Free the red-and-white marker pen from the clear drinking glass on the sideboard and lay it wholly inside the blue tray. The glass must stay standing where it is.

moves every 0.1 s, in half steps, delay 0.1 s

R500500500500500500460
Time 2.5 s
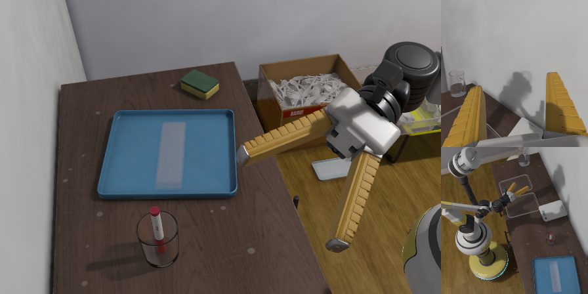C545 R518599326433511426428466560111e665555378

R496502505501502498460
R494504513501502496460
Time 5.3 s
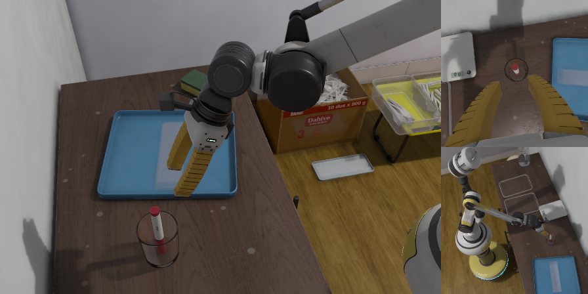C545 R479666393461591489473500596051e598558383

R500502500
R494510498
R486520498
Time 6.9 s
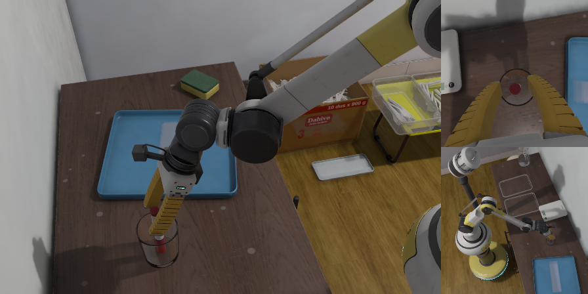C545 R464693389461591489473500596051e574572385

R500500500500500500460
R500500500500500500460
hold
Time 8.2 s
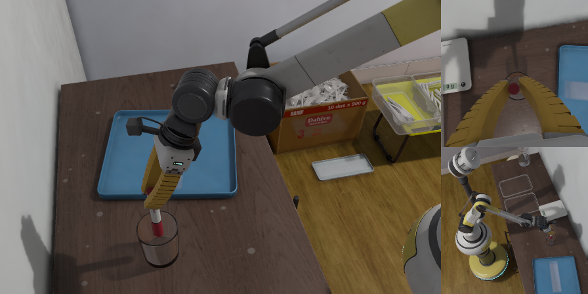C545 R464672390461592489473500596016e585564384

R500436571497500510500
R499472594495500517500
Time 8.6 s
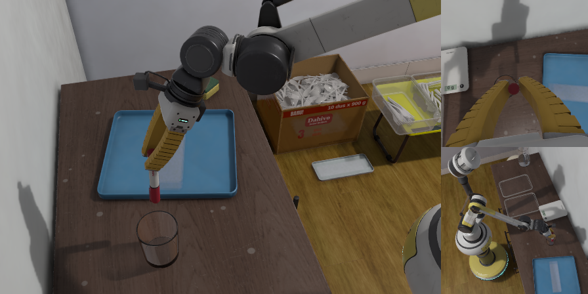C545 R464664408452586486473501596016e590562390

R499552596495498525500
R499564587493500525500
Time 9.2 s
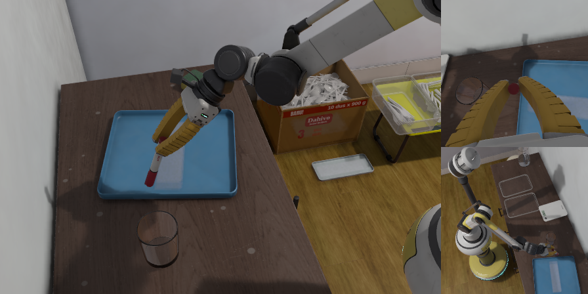C545 R464685432433572480471500596016e580573406

R501532519500500500500
R502514509
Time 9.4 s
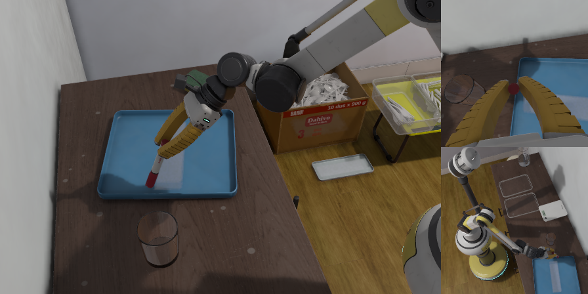C545 R464689435433572480471500596016e578576408

R501504502500500500500
hold
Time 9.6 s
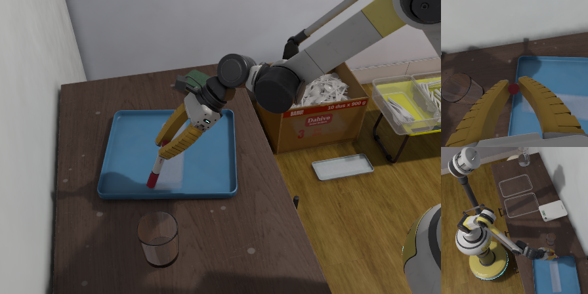C545 R464689435433572480471500596016e578576409

hold
R499510502
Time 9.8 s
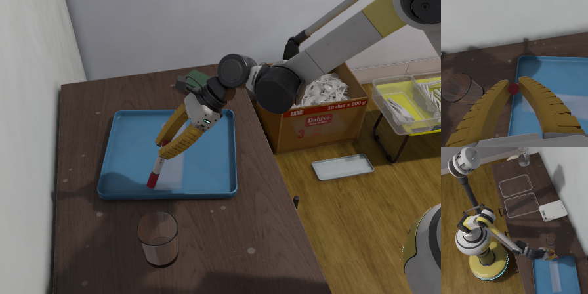C545 R464689435433572480471500596016e578576409

R501522502
R508534507
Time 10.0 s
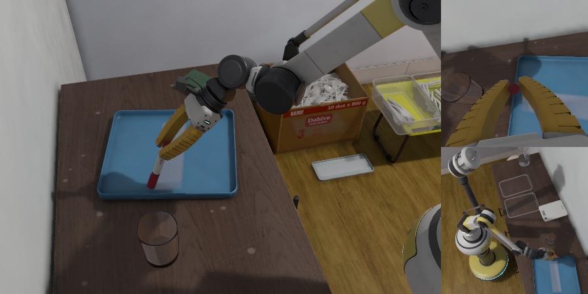C545 R464691435433571480471500596016e577577409

R519536512
R530528513
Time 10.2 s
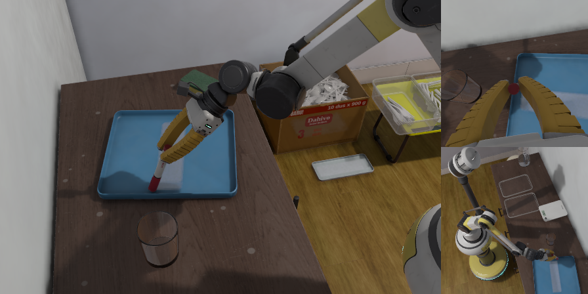C545 R467696436433571480471500596016e576579411

R536518513
R542516512501500496500
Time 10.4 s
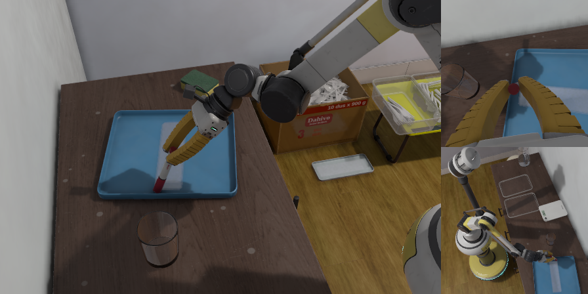C545 R470697437433571480472500596016e576579412

R548520514502500492500
R556530516504500487500
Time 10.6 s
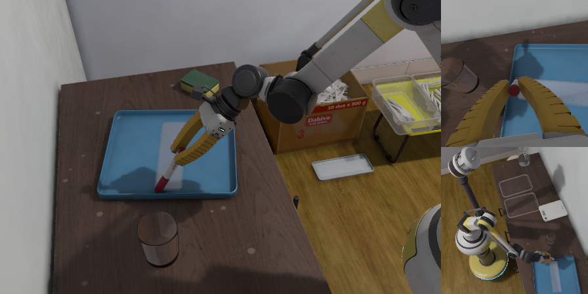C545 R476700439435573481472500596016e577579413

R563540519506500481500
R561552518507500475500
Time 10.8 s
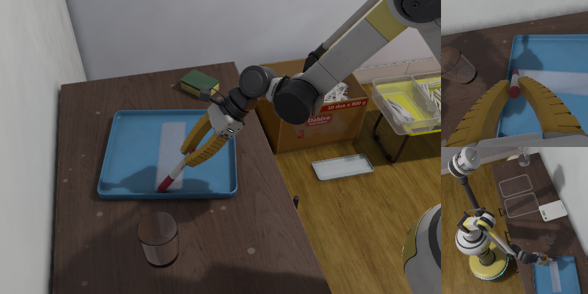C545 R481703441438577482472499596016e578579414

R557560519508500473500
R547566516507498475500
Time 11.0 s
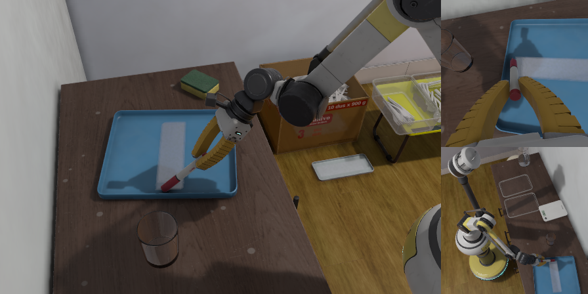C545 R489711443447583485471499596016e578580416

R538566511505500476500
R527560508503500482500
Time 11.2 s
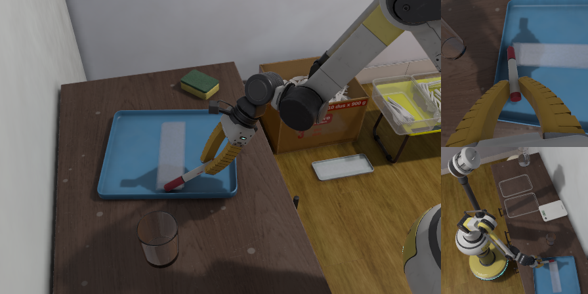C545 R492717444452587486471500596016e575583417

R515548505503500488500
R508534502
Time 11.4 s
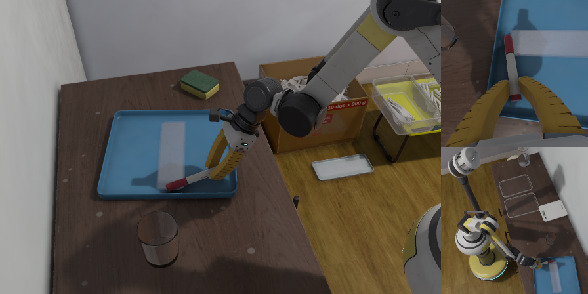C545 R494723445456589487471500596016e573586419

R504524501
R502514501
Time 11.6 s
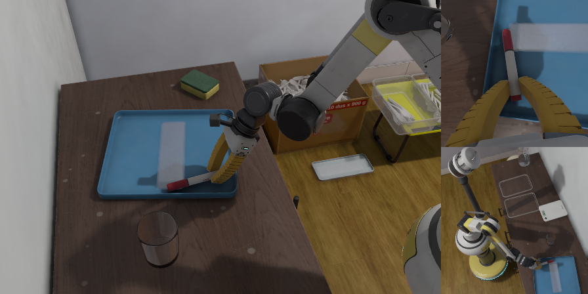C545 R494725445456589487472500596016e572588419

hold
hold
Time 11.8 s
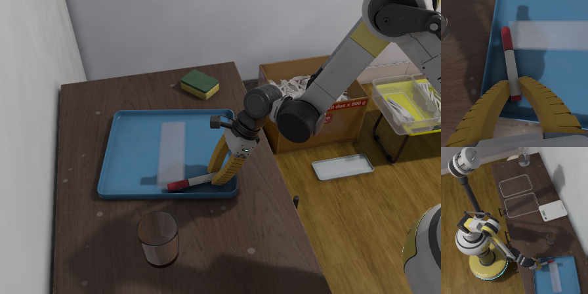C545 R494725445456589487472500596016e572589420

hold
R500500500501500498530
hold
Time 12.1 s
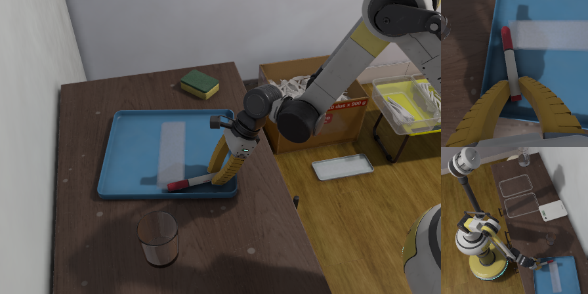C545 R494725445456589487472500596016e572588420

hold
hold
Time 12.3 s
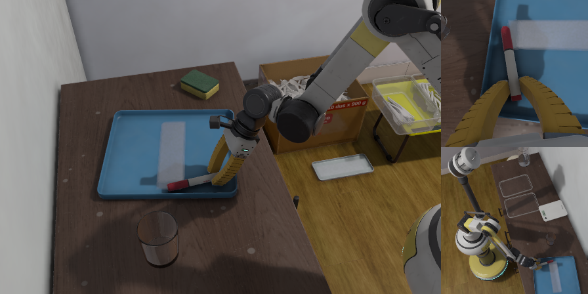C545 R494725445457589487472500596041e572588419

hold
hold
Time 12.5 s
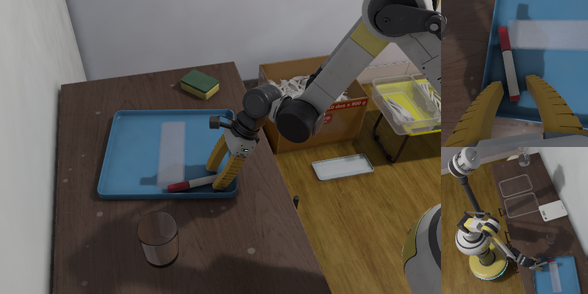C545 R494725445457589487472500596046e572588419

R500494500
R502486501
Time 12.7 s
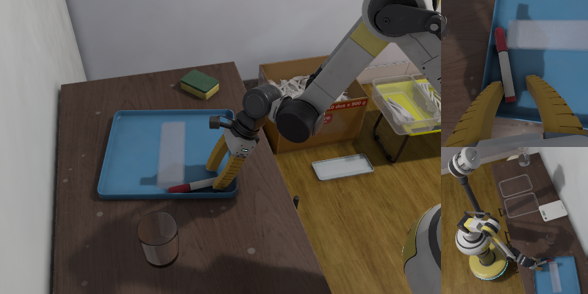C545 R494725445457589487472500596046e572588419

R504470501
R508450502501500498500
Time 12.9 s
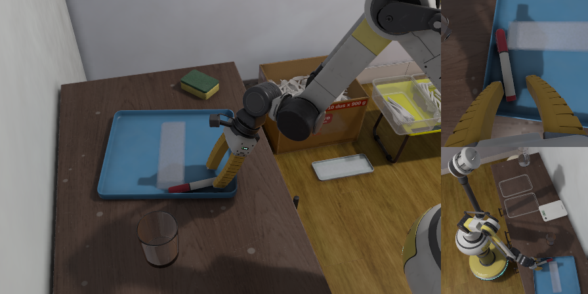C545 R495721445457589487471500596046e574586419

R513430504501500496500
R519420506501500496500
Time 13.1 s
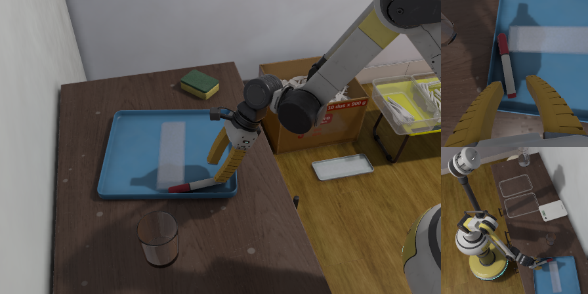C545 R497713445459590488471500596046e578580416

R523420507501500496500
R525426507501500496500
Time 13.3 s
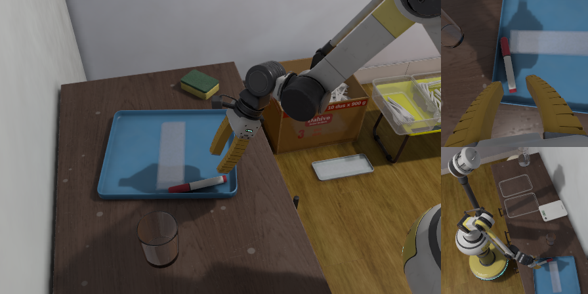C545 R499706446460591488471500596046e583574413

R521442506
R515464505
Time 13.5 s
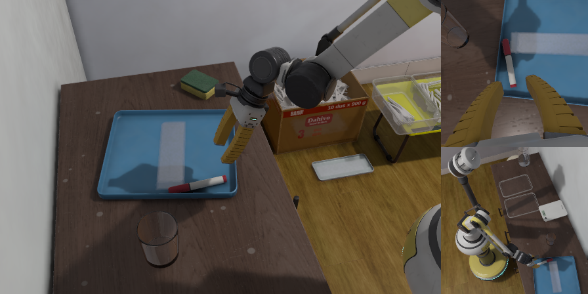C545 R501700446461591488471500596046e587570411

R509482505500500500500
hold
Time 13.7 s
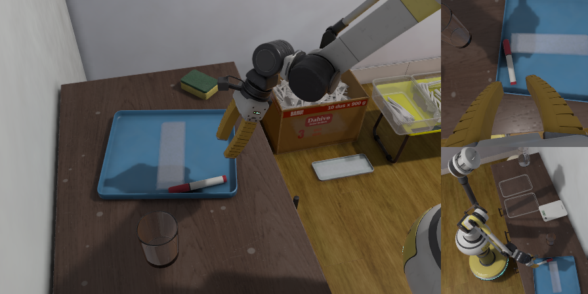C545 R502697447461591488471500596046e589569410

hold
hold
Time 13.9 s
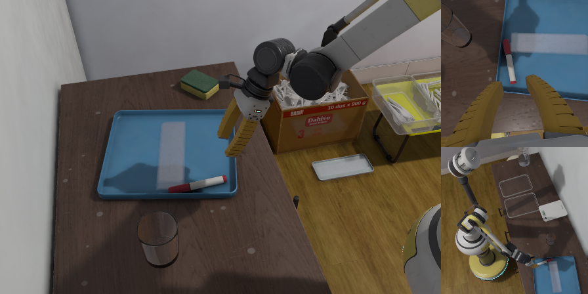C545 R502697447461591488471500596046e589569410

hold
hold
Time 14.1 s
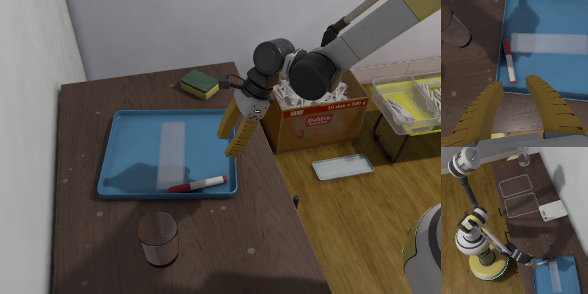C545 R502697447461591488471500596046e589569410

hold
hold
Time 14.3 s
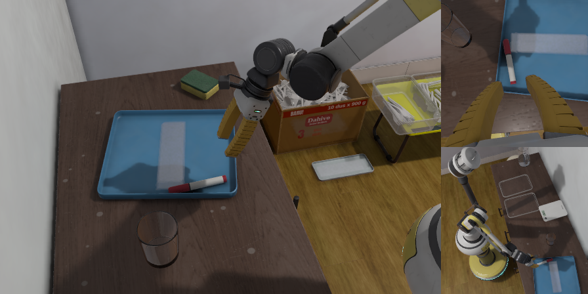C545 R502697447461591488471500596046e589569410

hold
hold
